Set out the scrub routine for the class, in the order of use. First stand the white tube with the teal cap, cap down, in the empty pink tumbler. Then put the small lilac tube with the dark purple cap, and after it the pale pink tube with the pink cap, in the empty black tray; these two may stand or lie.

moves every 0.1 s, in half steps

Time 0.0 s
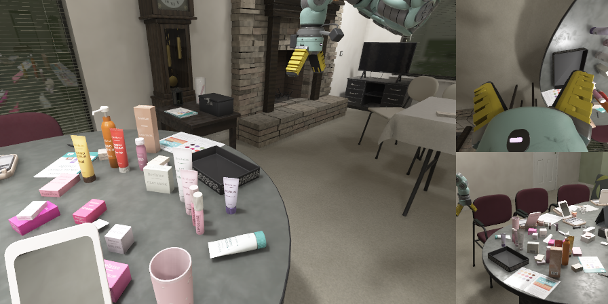C524 R557522437501600500424500435087e597475438

R500500500500500500492
R496500495500492500500
R491502488500482500475
R482506473499464497500
R473510460499444497468
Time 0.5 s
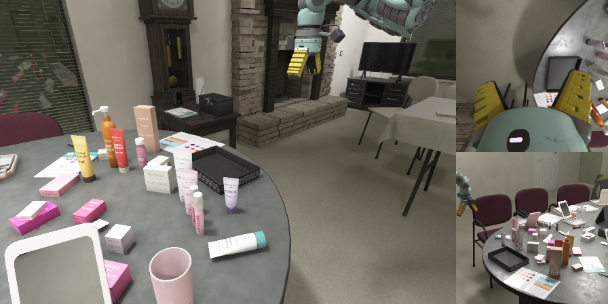C524 R554523433502600500437501422081e594476438

R464512451499430497500
R465514446498424496500
R464514443495424497500
R464512443495424497500
R463512445495422497500
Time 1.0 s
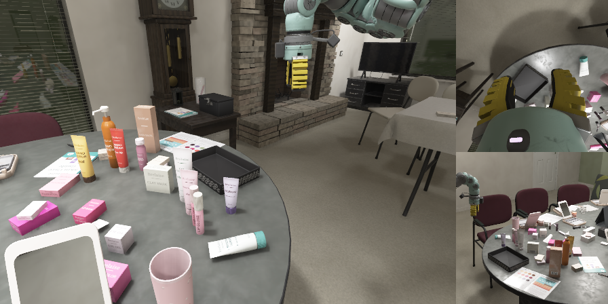C524 R545526419505600499503499400056e581478435

R461512444494422499500
R461512444494424499500
R463512445494424499500
R463514445495422497500
R463514445495422497500
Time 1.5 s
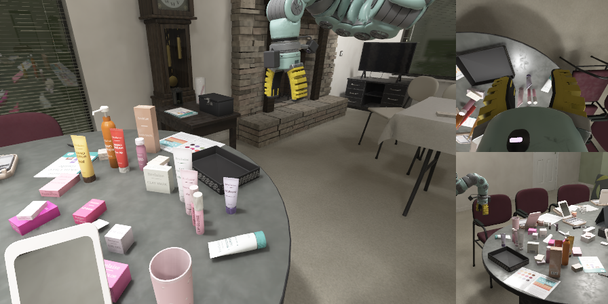C524 R535530404510600498568492427056e566481427

R463512445496424500500
R464512443496422500500
R464514443495422497500
R463512445495422497500
R463510445494424499500
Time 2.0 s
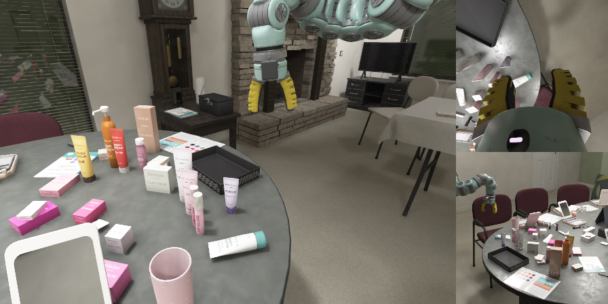C524 R525534389513599501599487490056e552484415

R464510443492422498500
R464512443490422497500
R464512443488422497500
R463512445488424497500
R463512445488424497500
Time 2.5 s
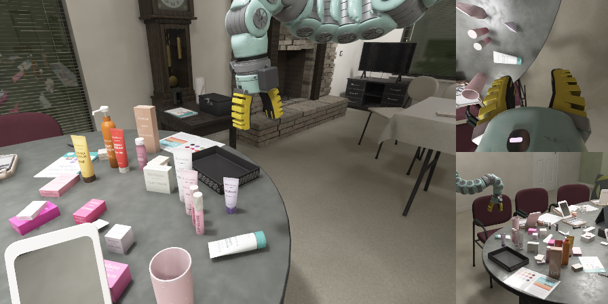C524 R516537374516599501581486557056e541486399

R464512443488424497500
R463512445488422497500
R461512444488422497500
R463512445487424499500
R465512446487424499500
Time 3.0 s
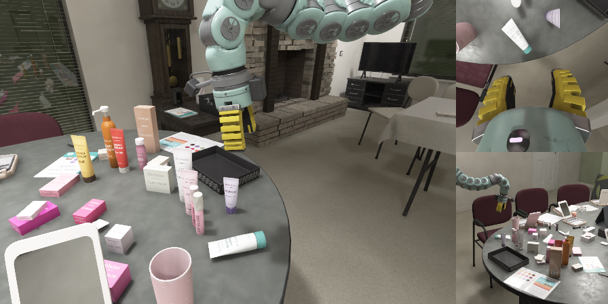C524 R506541360520598501523494597056e533487377

R465512449489428498500
R470508456492440498500
R478504470494456499500
R486500489497476501500
hold
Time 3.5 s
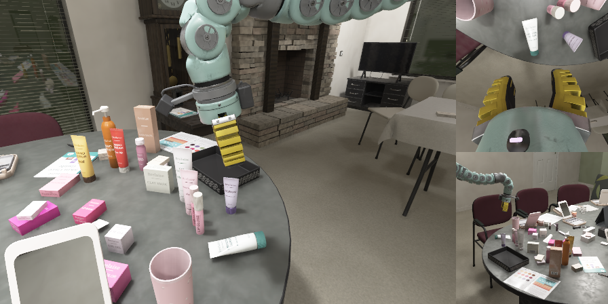C524 R501543351521598504482500598056e528483361

R496498500499498502500
hold
R498500499
hold
R500504500e500512507
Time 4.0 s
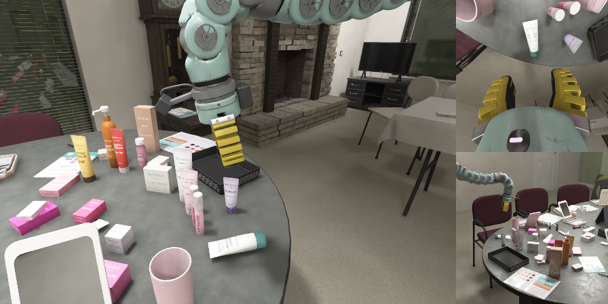C524 R500543351521598504482500598056e527483361

R500512500e500520507
R500524500e501526503
R500534500e500534500
R500544500e500542500
R500552500e499544497
